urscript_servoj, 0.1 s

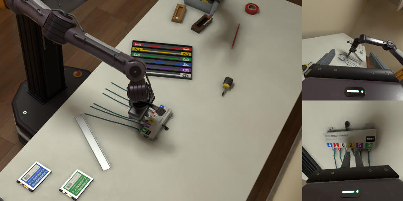R joints 102 13 -133 47 -55 50 -56, 654 -150 834, -5 28 -96, 18 -94 -28, 14. L joints 65 77 -60 96 -18 49 -77, 578 230 1097, 37 -93 -7, -83 -36 42, 110. Torso joints 625. Camera 1349 -1085 2309, -38 52 -76, 76 64 7
servoj([1.7878, 0.2215, -2.3218, 0.8196, -0.9605, 0.8646, -0.9734]) # right
rq_move(222) # right
servoj([1.1410, 1.3455, -1.0482, 1.6840, -0.3132, 0.8582, -1.3443]) # left
rq_move(0) # left
set_torso([0.625])

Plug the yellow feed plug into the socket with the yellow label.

servoj([1.7953, 0.2075, -2.2996, 0.8202, -1.0287, 0.8194, -1.0024]) # right
servoj([1.1410, 1.3448, -1.0486, 1.6839, -0.3138, 0.8574, -1.3450]) # left
